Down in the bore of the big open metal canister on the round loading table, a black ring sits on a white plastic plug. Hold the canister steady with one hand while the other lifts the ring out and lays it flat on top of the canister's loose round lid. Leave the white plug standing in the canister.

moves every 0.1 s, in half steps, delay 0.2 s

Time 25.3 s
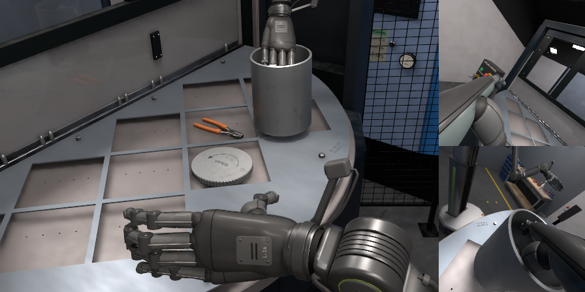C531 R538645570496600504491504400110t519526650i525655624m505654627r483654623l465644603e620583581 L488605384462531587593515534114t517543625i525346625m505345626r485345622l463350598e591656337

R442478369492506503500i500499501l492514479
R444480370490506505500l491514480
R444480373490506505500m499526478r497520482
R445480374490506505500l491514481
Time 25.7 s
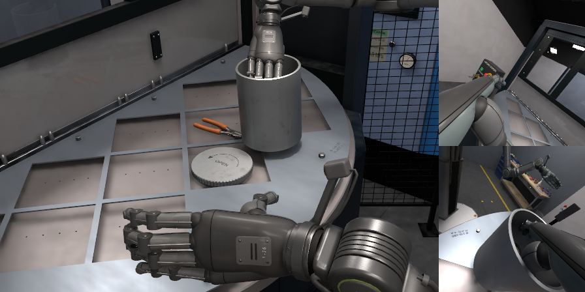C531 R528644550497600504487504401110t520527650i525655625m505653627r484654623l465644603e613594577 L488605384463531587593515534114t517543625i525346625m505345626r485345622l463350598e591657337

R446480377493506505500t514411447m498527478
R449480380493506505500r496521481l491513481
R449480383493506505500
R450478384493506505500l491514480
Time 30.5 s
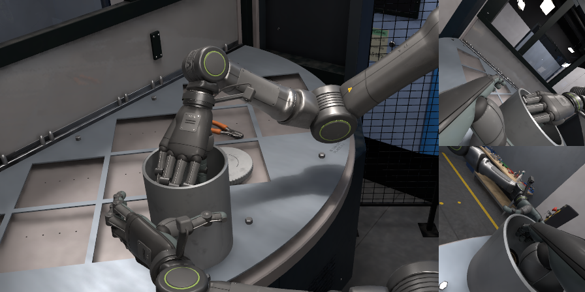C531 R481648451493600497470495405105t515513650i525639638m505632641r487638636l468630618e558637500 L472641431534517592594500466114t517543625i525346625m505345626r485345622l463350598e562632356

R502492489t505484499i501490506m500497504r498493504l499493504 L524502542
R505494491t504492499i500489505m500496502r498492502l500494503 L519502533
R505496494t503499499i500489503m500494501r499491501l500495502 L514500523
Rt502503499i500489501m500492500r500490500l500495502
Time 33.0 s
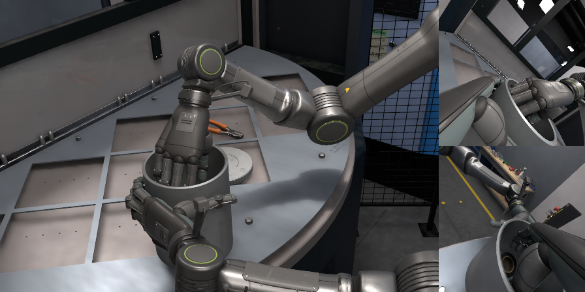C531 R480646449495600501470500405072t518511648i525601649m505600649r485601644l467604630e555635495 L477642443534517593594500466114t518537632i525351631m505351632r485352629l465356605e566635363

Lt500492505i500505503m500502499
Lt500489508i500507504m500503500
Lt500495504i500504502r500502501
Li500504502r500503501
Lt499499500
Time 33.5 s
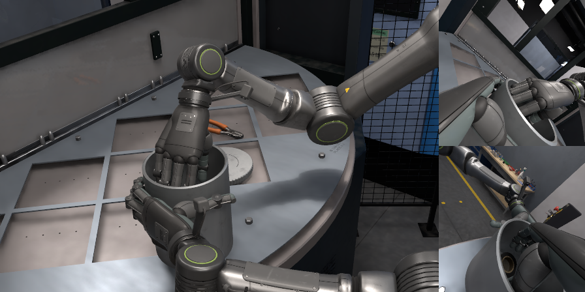C531 R480646449495600501470500405072t518511648i525601649m505600649r485601644l467604630e555635495 L477642442534517593594500466114t518533634i525352631m505352632r485355632l466360609e566635363

Lm500503502
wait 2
R503508497
R498520496 Lt499499501m500504501
R497534495
R495538493
R497534492
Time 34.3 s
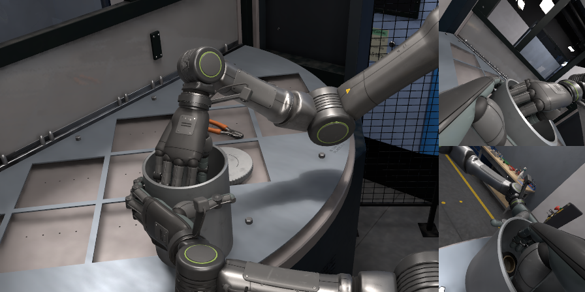C531 R480649449495600501470500405072t518511648i525601649m505600649r485601644l467604630e556636495 L477642442533517593594500466114t518535633i525353631m505353633r485355632l466360609e566635363

R498528493 Lt500498501
R500516494 Lm500503502
hold
Rm500501500
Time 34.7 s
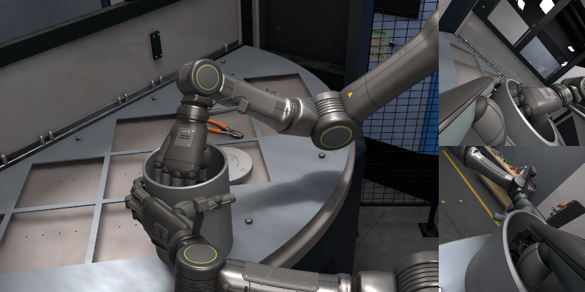C531 R479655448495600501470500405072t518511648i525601649m505600649r485601644l467604630e557638493 L477642442533517593594500466114t518535633i525353631m504354633r485356632l466360609e566635363

Lm500504502
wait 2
Rt500503500i500496500m500497500r500496500l500496500
Rt500507500i500493500m500493500r500493500l500492500
Rt500510500i500490500m500490500r500490500l500490500
Rt500511500i500490500m500489500r500490500l500490500
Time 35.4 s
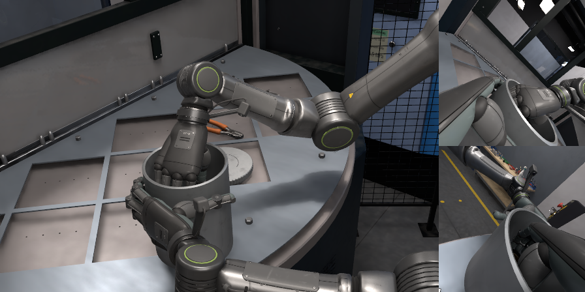C531 R478655448495600501470499405071t518511648i525600649m505599649r485600644l467602630e558638493 L477642442533517593594500466114t518535633i525353632m504353634r485356632l466360609e566635363

Rt500499500i500495500m499500500r500495500l500495500 Lr500503501
Rt500500499i500500499m500499500r500495500l500496500
Rt500506499i500499500m500499499
Rt501513498i500496499m500496499 Li500504502r500502501l500501501
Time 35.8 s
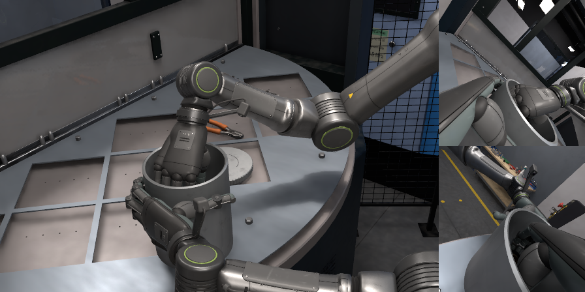C531 R478655447495600501470500405057t518517649i525590649m505592650r485589644l467590630e558638493 L477642442533517593594500466114t518535633i525353632m504353634r485356632l466360609e566635363

Rt501514499i500494500
Ri500493499m500495499
Rt500513499i500492499m501493499r500499500l500498500
Ri500491499r500498500
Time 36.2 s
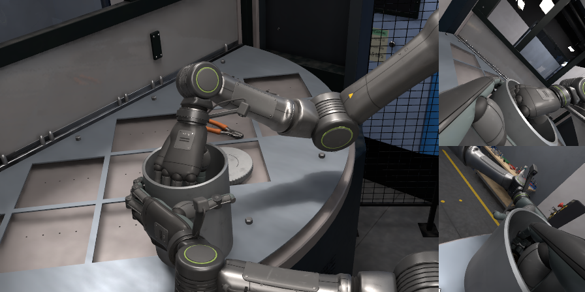C531 R478655448495600501470500405055t518519648i525591649m504593649r486586644l467589630e558638493 L477642442533517593594500466114t518535633i525353632m504354634r485356632l466361610e566635363

hold
hold
R503484500
R503470500t501514498i499493499m500494499
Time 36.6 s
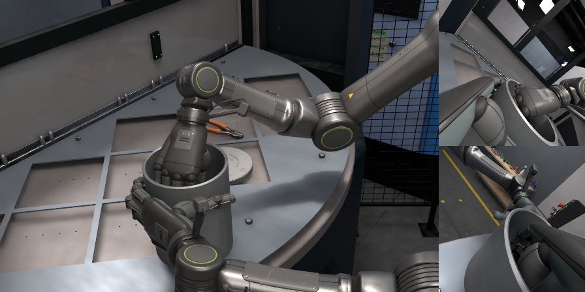C531 R478655448495600501470500405054t518519648i526589649m505592649r486584644l468587630e558638493 L477642442533517593594500466114t518535633i525353632m504354634r485356632l466361610e566635363

R504448498 Li500503502r500503502
R504434498
R504418498
R506408500
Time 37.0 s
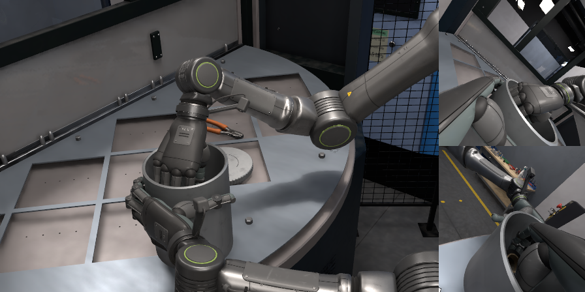C531 R478652448495600501470500405054t518519648i525590649m505592649r486584644l468587630e556637494 L477642442533517593594500466114t518535633i525353632m504354634r485356632l466361610e566635363

R506400502 Lr500504502
R509400502
R507406501 L508496499500502500500
R506418500
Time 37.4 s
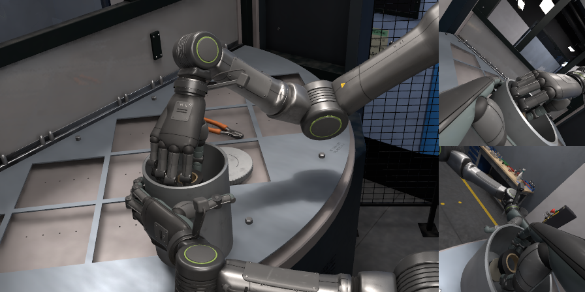C531 R479638448495600501470500405054t518519648i525590649m505592649r486584644l468587630e551630496 L477642442533517593594500466114t518535633i525353632m504354634r485356632l466361610e566635363

R504436501
R506452500 Li500504502
R506472500
Rt502514498
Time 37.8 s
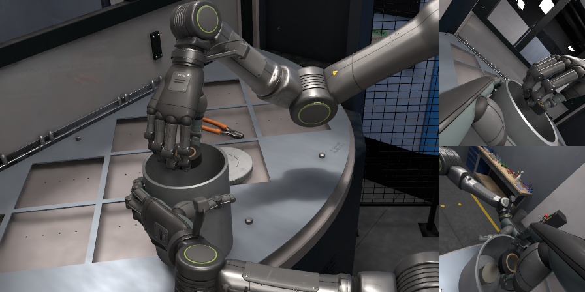C531 R479624448495600501470500405054t518519648i525590649m505592649r486584644l468587630e546623497 L477642442533517593594500466114t518535633i525353632m504354634r485356632l466361610e566635363

hold
R504496498
hold
hold
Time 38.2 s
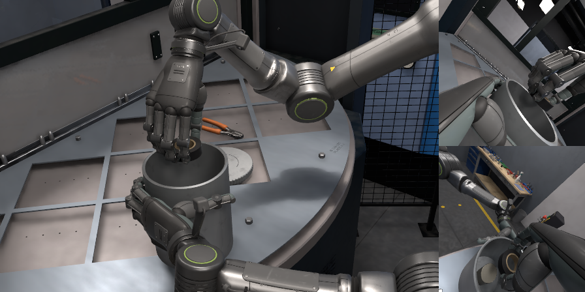C531 R479621449495600501470500405054t518519648i525590649m505592649r486584644l468587630e545621498 L477642442533517593594500466114t518535633i525353632m504354634r485356632l466361610e566635363

hold
hold
R505496497
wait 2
R508496512
R510494531
R515494556
R520492577
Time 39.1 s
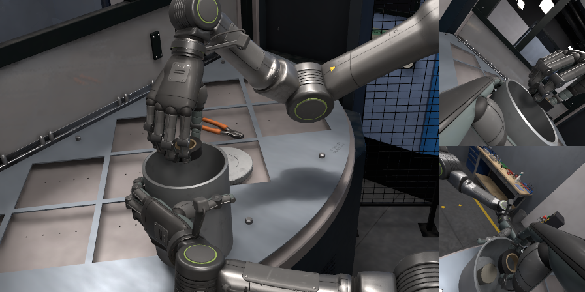C531 R480621450495600501470500405054t519519648i525590649m505592649r486584644l468587630e545621500 L477642442533517593594500466114t518535633i525353632m504354634r485356632l466361610e566635363

R525492599
R529490616
R529490627
R531490631
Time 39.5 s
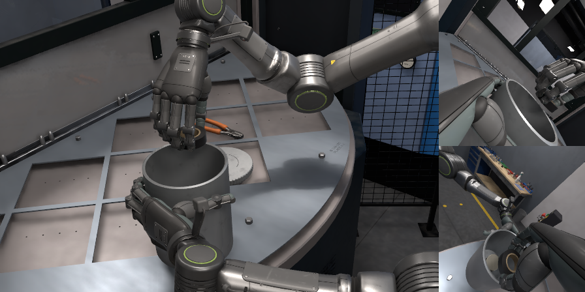C531 R482620463495600501470500405054t519519648i525590649m505592649r486584644l468587630e549619514 L477642442533517593594500466114t518535633i525353632m504354634r485356632l466361610e566635363

R530490633 Lr501503502
R531490634
R530490633 Lr501504502
R531492634
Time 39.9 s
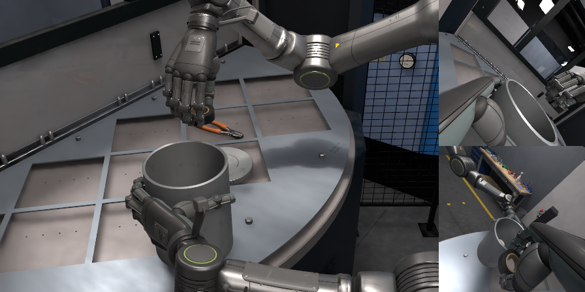C531 R486619482495600501470499405054t519519648i525590649m505592649r486584644l468587630e556616530 L477642442533517593594500466114t518535633i525353632m504354634r485356632l466361610e566635363

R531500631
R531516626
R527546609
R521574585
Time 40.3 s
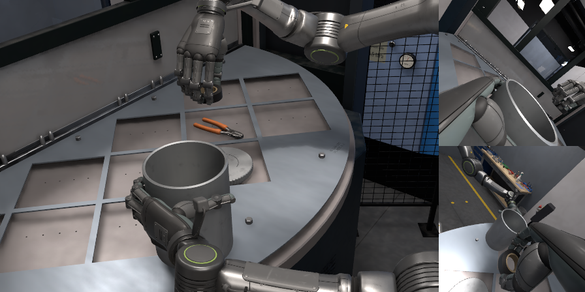C531 R490619504495600501470499405054t519519648i525590649m505592649r486584644l468587630e566608548 L477642442533518593594500466114t518535633i525353632m504354634r485356633l466361610e566635363

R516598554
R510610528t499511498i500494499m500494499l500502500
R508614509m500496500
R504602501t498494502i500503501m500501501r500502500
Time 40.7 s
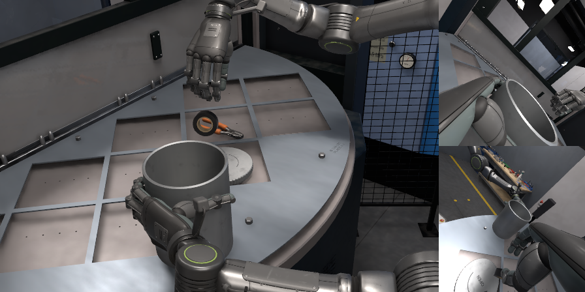C531 R494629520495600501470499405036t520531646i525583648m505586648r485584644l468587630e576608556 L477642442533518593594500466114t518535633i525353632m504354634r485356633l466361610e566635363

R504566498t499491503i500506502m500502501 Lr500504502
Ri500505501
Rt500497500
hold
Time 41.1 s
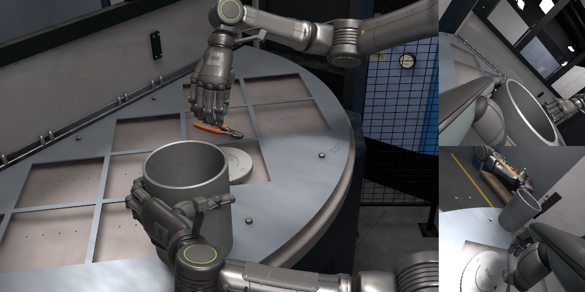C531 R494646521495600501470499405038t518529648i525584649m505585649r485586644l468589630e580617553 L476642442533518593594500466114t518535633i525353632m504354634r485356633l466361610e566635363

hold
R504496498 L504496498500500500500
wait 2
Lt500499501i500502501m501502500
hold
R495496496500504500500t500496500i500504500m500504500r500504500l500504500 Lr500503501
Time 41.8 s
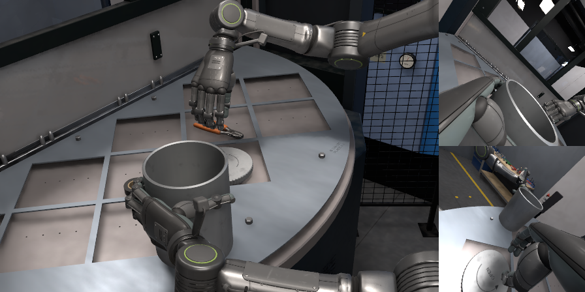C531 R494648522495600501470500405042t518526648i525585649m505585649r485586644l468589630e581617553 L476642442533518593594500466114t518535633i525354632m504354634r485357633l466361610e566635363

R485496492500508500500t500493500i500507500m500507500r500507500l500507500 L507496498
R469496486500516500500t500490500i500510500m500510500r500510500l500510500
R455498482502524501500t500489500i500510500m500511500r500510500 Lm500502501r501502501
R438498477502534501500t500489500i500511500m500511500r500511500l500509500 Li501502502
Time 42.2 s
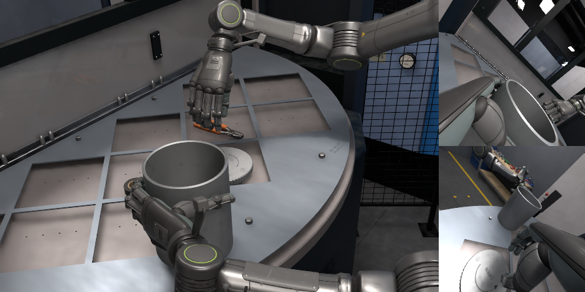C531 R492647521495600501467500406052t518521648i525591649m505591649r485591645l468594630e580617553 L476642442533518593594500466114t518535633i525354632m505354634r485357633l466361610e566635363

R422496474502540501500t500491500i500509500m500509500r500509500l500509500
R412496470500546503500i500505500m500505500
R406494468500548503500 Lt500499501i500503501
R403496468502550501500
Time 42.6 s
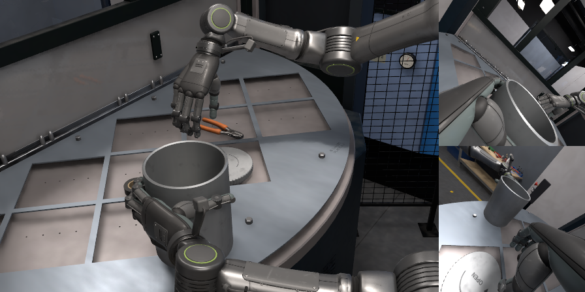C531 R479648517496600502447500415079t517508648i525604649m505604649r485605645l468607630e572619545 L476642442533518593594500466114t518535633i525353633m505354634r485357633l466361610e566635363

R403494468502550501500
R403494468502550501500 Li500503502
R404494466502550504500
R404498466502550504500
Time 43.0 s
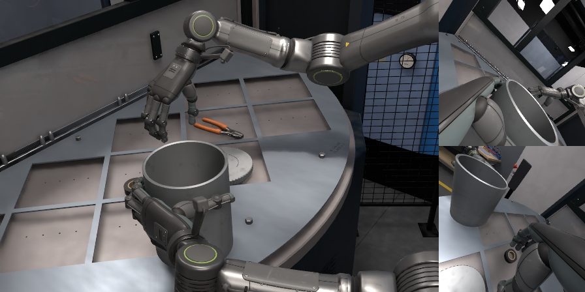C531 R463648512498600503425500433080t517507648i525604649m505605649r485605645l468606630e562619534 L476642442533518593594500466114t518534634i525354632m505354634r485357633l466361610e566635363

R403506468503550503500 Lr500503501
R407526469502546501500
R416554471502542501500
R438576477503532503500 Lr500502501
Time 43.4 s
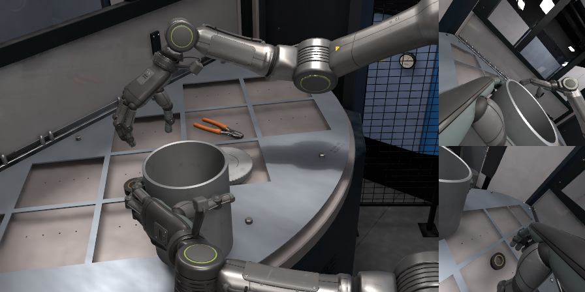C531 R447649508499600504410501457080t517507648i525604649m505605649r485605645l468606630e551617521 L476642442533518593594500466114t518534634i525354633m505354634r485357633l466361610e566635363

R465588485503522503500 Lm500502501
R485580492
R500564497
R504542498 Lt500499501
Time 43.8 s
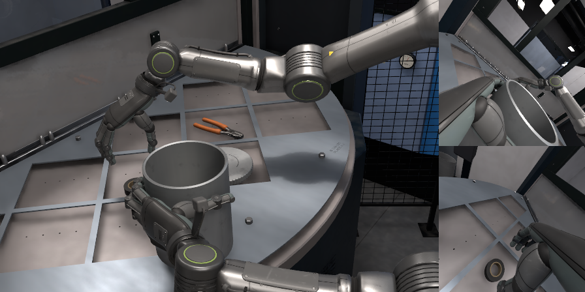C531 R438661505500600504405501470080t517507648i525604649m505605649r485605645l468606630e547617513 L476642442533518593594500466114t518534634i525354633m505355634r485357633l466361610e566635363

hold
hold
R504498498 Lt500497502i500502501m500501500r501500500
hold
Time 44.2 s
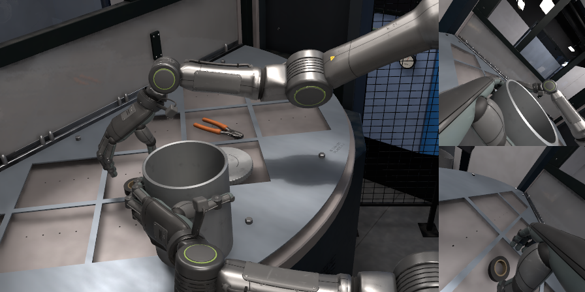C531 R438668505499600505404501471080t517507648i525604649m505605649r485605645l468606630e548619510 L476642442533518593594500466114t518533635i525354633m505355634r485357633l466361610e566635363

Ll500501501
Li500503502m500501501r500501500
Lt500499500m500502501l500501501
Lt500499501i500504503l500501501
Lt500498501m500503502r500500501l500501501
Lt500498501i500505503r500499500l500502502
Lt500497501m500503502r500501500
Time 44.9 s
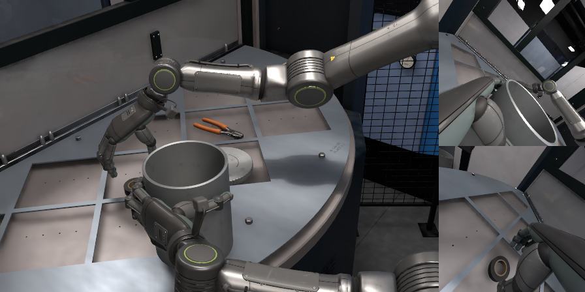C531 R438668505499600505404500471080t517507648i525604649m505605649r485605645l468606630e548619510 L476642442533518593594500467114t518529637i525354633m505354634r485357632l466362611e566635363

Lt500497501i500505503r500502501
Lr500501501
hold
R504496498 Lt500499501i500505503r500501501
R504506498 Lr500502501
R504518498
R504528498 Li500506503m500503502
R504534498 Lt500497501i500507503m500505502
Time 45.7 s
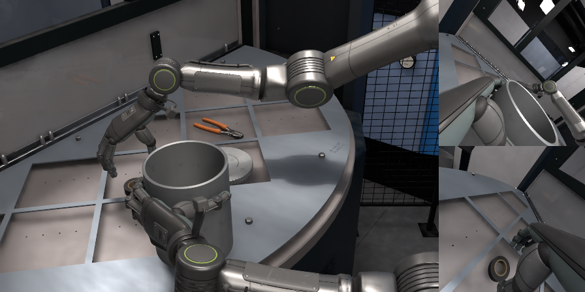C531 R438669505499600505404500471080t517507648i525604649m505605649r485605645l468606630e548619510 L476642442533518593594500467114t518526639i524354634m504355635r485357633l466364613e566635363

R505538497 Lm500505502l500501501
R505538497
R505540497 Li500506504
R504538498
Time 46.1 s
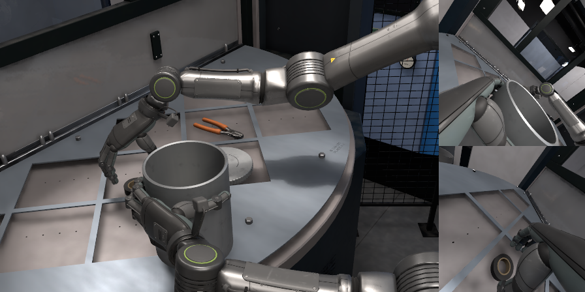C531 R437674505499600505404501471080t517507648i525604649m505605649r485605645l468606630e548620509 L476642442533518593594500467114t518525639i524355634m504356636r485358634l466364613e566635363

R504532498
R504526498 Lt500496502i500507503
R504516498 Lt500495502
Lt500494502i500508503
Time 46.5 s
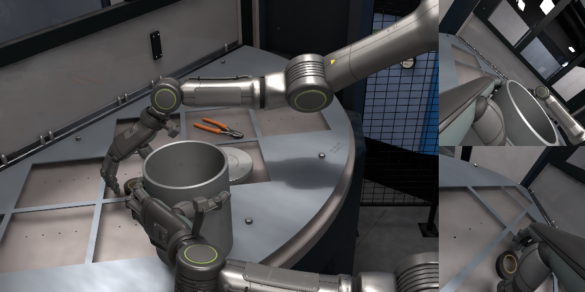C531 R437682505499600505404501471080t517507648i525604649m505605649r485605645l468606630e547620507 L476642442532518593594500467114t518525639i524355635m504356636r485358634l466365614e566635363

R505498497 Lr500502501
hold
hold
Lt500494503
hold
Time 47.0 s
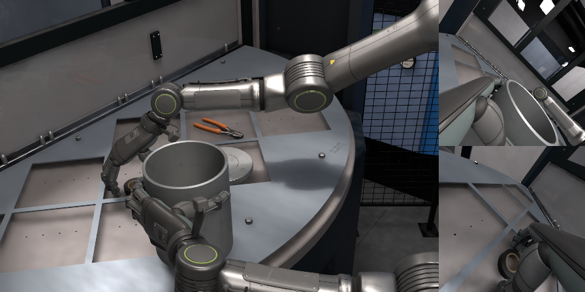C531 R437684505499600505404500471080t517507648i525604649m505605649r485605645l468606630e547620506 L476642442532518593594500467114t518525639i524355635m504356636r485358634l466365614e566635363

hold
R507494498
hold
R507494498
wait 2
Rt500505500i500497500m500497500r500497500l499499500 Li500508504
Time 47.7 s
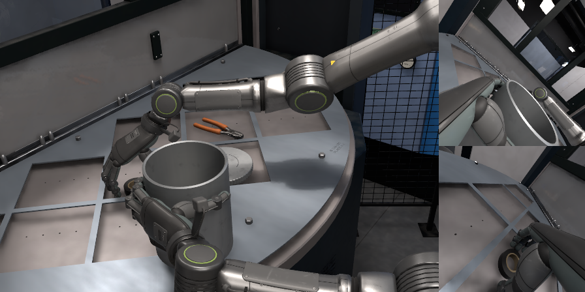C531 R437684505499600505404500471080t517507648i525604649m505605649r485605645l468606630e547621507 L476642442533518593594500467114t518525639i524355635m504356636r485358634l466365614e566635363

Rt500508500i500493500m500493500r500493500l499495500
Rt500511500i500490500m500490500r500490500l499493500
Rt500511500i500490500m500490500r500489500l499495499
Rt500510500i500490500m500490500r500489500
Rt500499500i500499500m500499500r500494500l500496499
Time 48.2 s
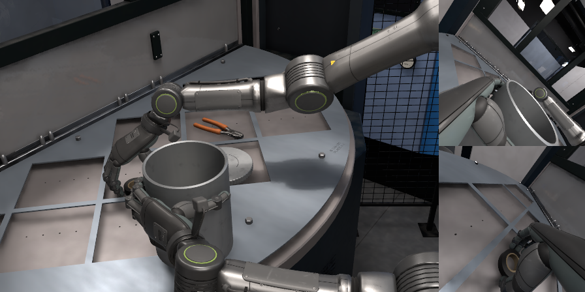C531 R437684505499600505404500471059t518518648i525594649m505595649r485595645l468596631e547621507 L476642442533518593594500467114t518525639i524355635m504356636r485358634l466365614e566635363

Rt501503499i500500499m500500499l500496499
Rt501510499i500498500m500499499
Rt501512498i500495499m500497499
Rt500510499
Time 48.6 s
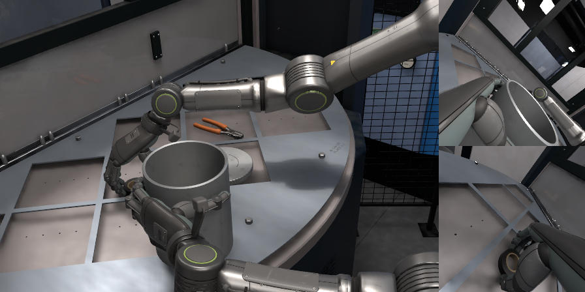C531 R437684505499600505404501471057t518519648i525592649m505594649r485589645l468592630e547621507 L476642442533518593594500467114t518525639i524355635m504356636r485358634l466365614e566635363

Rt500511499i500491499m500493499r500497500l500497500
Rt500511499
R505494497
Rt500513498
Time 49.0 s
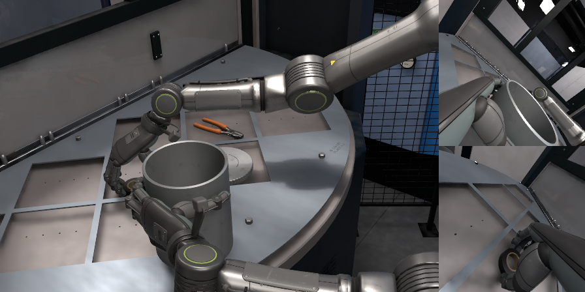C531 R437684505499600505404501471054t518520648i525591649m505593649r485588645l467590630e547621507 L476642442533518593594500467114t518525639i524355635m504356636r485358634l466365614e566635363

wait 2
R505482497
R505468497
R506446500
R506432500
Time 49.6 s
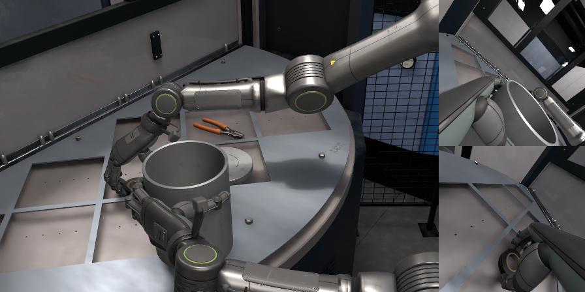C531 R437684505499600505404501471054t517520648i525591649m505593649r485586645l468589630e547621507 L476642442533518593594500467114t518525639i524355635m504356636r485358634l466365614e566635363

R506424500
R504426498
R505438497
R504454495
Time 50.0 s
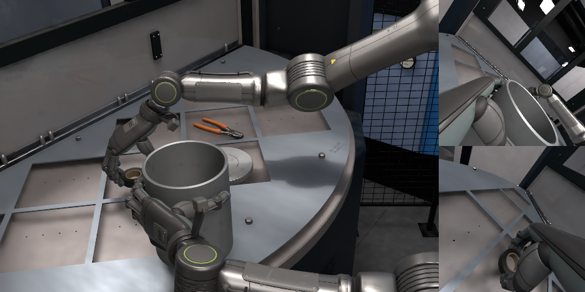C531 R438675505499600505404500471054t517520648i525591649m505593649r485586645l468589630e548620509 L476642442533518593594500467114t518525639i524355635m504356636r485358634l466365614e566635363

R505470497 Lt500495502
R504484498
hold
hold
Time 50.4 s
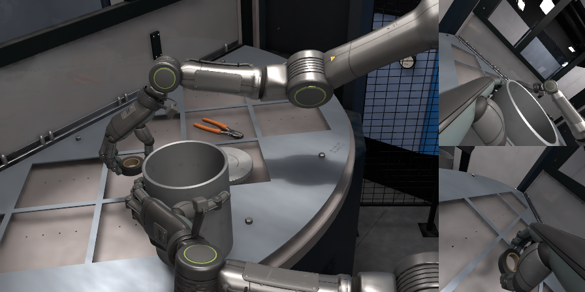C531 R438666505499600505404500471054t517520648i525591649m505593649r485586645l468589630e548619511 L476642442533518593594500467114t518525639i524355635m504356636r485358634l466365614e566635363

hold
hold
R520494502500498500500
R536492508500494500500
R562492515500490500500
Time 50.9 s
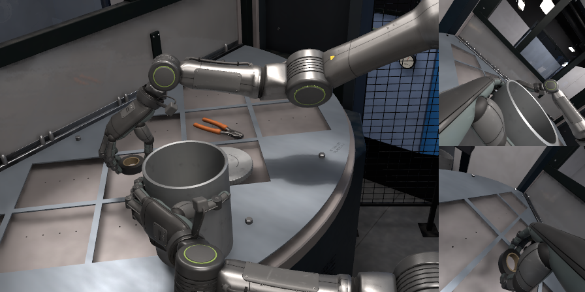C531 R438666505499600505404500471054t517520648i525591649m505593649r485586645l468589630e548619511 L476642442533518593594500467114t518525639i524355635m504356636r485358634l466365614e566635363

R582490522499488502500
R604490527499484502500
R620488534500482500500
R633490534498480499500
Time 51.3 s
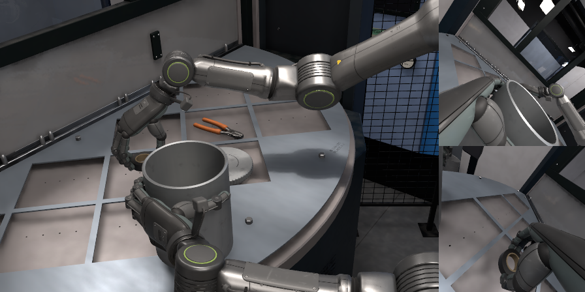C531 R447665507498600505406500466054t517520648i525591649m505593649r485586645l468589630e554624517 L476642442533518593594500467114t518525639i524355635m504356636r485358634l466365614e566635363

R637488535500478497500t502513498i499493499
R638490537500478497500
R638490537500478497500
R636498537498478499500
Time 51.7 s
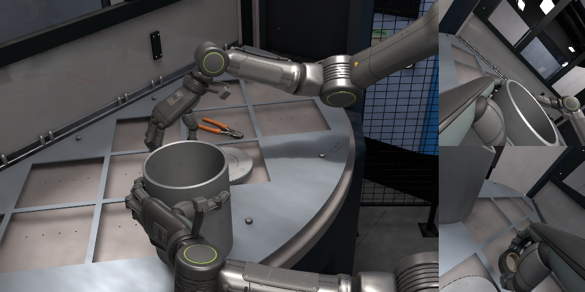C531 R468664513497600505410499456054t518520648i525591649m505593649r485586645l468589630e571632531 L476642442533518593594500467114t518525639i524355635m504356636r485358634l466365614e566635363

R627508535498478499500
R595532525
R559554515498490496500 Li501509504
R527564505
